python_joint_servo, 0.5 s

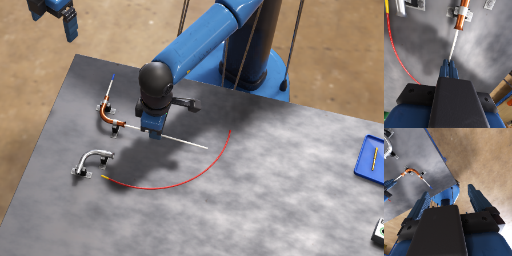R joints -5 26 88 0 -114 5, 576 -170 223, 0 0 -100, 0 -100 0, 94. L joints -10 28 51 1 -79 -58, 579 123 36, 0 -1 -100, -93 -38 1, 3. Torso joints 845. Base. Camera 1211 609 1368, -45 -27 -85, -58 81 4
right.servo_j([-0.094, 0.456, 1.539, 0.000, -1.995, 0.094])
right.gripper.move(0.094)
left.servo_j([-0.177, 0.485, 0.897, 0.011, -1.382, -1.009])
left.gripper.move(0.003)
torso.move(0.845)
base.move(0.000, 0.000, 0.000)

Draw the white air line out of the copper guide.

right.servo_j([-0.095, 0.456, 1.538, -0.001, -1.995, 0.095])
left.servo_j([-0.047, 0.351, 1.118, 0.001, -1.470, -1.053])
left.gripper.move(0.000)
